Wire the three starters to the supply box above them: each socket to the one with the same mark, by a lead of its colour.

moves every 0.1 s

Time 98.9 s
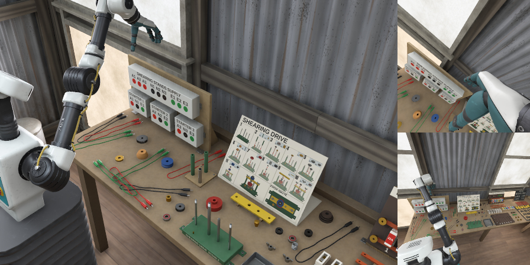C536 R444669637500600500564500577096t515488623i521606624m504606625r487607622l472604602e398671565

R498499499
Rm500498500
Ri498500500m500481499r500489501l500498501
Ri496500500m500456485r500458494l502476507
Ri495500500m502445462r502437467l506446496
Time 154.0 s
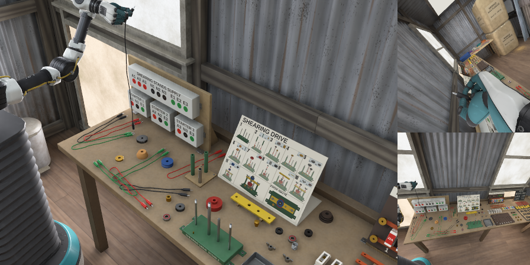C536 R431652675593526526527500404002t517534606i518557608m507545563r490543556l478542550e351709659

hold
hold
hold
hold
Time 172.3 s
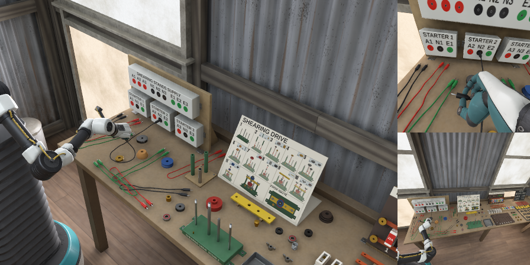C536 R404799658475587544587500550002t517534607i519557608m507545563r490543556l478542551e351757555

R490485491502520501500t501507497
R490485490502520501500t501508496i501493496
R490485491502520501500t501509496i502492496
R490485491502519501500t501510495i502491495
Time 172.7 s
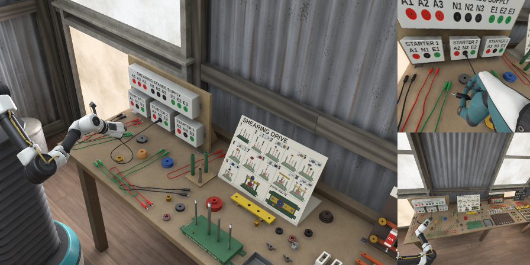C536 R400792654489585552598500520002t518534607i519557608m507545563r490543556l478542551e347757550

R491484492503519501500t501511494i502490495
R492481492504519500500t501509495i501492496
R494479492505519499500t501510494i501491495
R495477493506519498500t501509495i501492496
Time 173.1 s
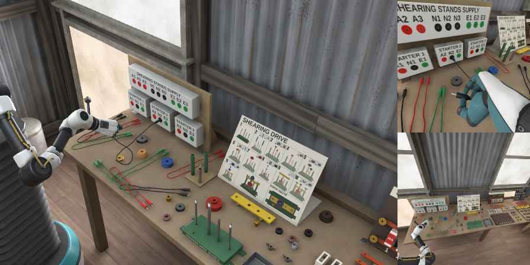C536 R398785650505581558600499494002t518534606i519556607m507545563r490543556l478542551e343760549

R495476493507519498500t501510495i501491496
R495475493507519498500t501511494i502491495
R496475493507518498500
R496476494507518498500
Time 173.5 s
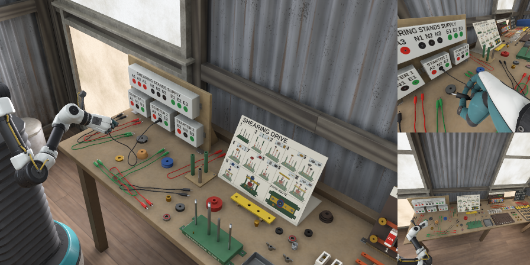C536 R397776647520576562596498471002t518534606i519556608m507545563r490543556l478542551e336767553

R496475494507518498500
R496474494507518498500t501510495i501491496
R497471494507518496500t501511494i501491495
R499469494508518495500
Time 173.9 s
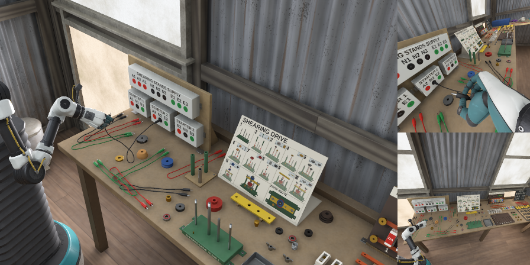C536 R397764644541567562584499445002t518534606i519556608m507545563r490543556l478542551e327776566

R500466495509517494500
R502463495509516492500t501509496i502492496
R503460495508515491500t501506497i501495497m500500499
R504460495508515491500i501495498
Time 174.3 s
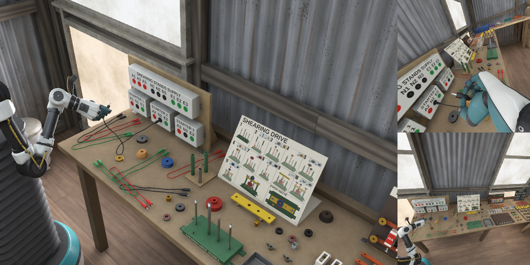C536 R398751641559555559571499430002t518534607i519556608m507545563r490543556l478542551e323781582

R504461495508515491500t501505497i500496498
R504466496508513492500t500506497i500495498
R502474497506510494500t500505498m500500501
R501484498503506497500
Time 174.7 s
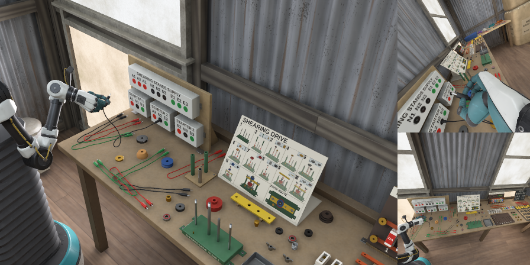C536 R401737639574543552557500418002t518534606i518557608m507545562r490543556l478542551e326781595

R500492500
R499496501500501499500
hold
hold
